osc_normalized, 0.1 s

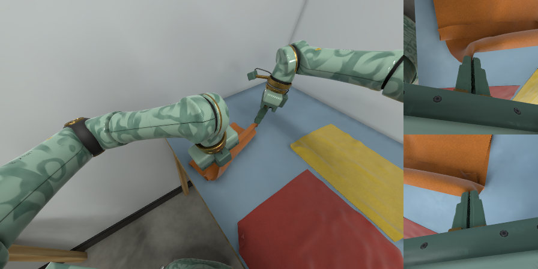R 598 -159 914, -11 18 -98, 95 -28 -16, 2. L 407 -23 916, 18 -24 -95, 59 -75 30, 2. Base. Head 6 49. Camera 179 7 1287, 66 7 -75, 10 -100 0

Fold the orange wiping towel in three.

[0.002, 0.002, -0.003, -0.031, 0.015, -0.113, 1.00, 0.002, 0.006, 0.003, -0.012, 0.047, 0.109, 1.00, 0.000, 0.000, 0.000, 0.000, 0.000]
